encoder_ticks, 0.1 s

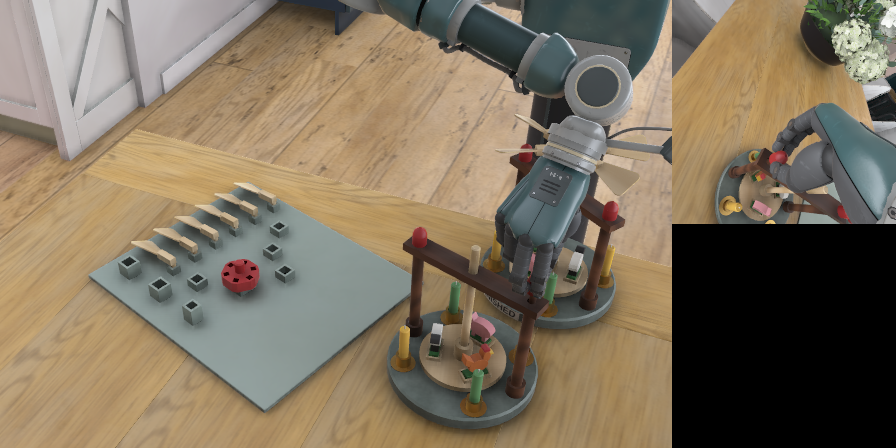R joints 109 13 -106 96 -109 82 -81, 565 64 217, -1 -3 -100, 97 -24 0, 11, tips 15 33 124, 23 58 125, 7 60 125, -10 42 56, -22 42 51. Torso joints 639. Base. Camera 1322 144 869, -72 -32 -62, -40 92 0
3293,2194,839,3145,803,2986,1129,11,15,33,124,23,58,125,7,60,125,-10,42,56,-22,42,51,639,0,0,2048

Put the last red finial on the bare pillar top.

3291,2193,834,3147,798,2987,1131,0,16,44,121,23,53,124,6,53,122,-10,42,56,-22,42,51,639,0,0,2048
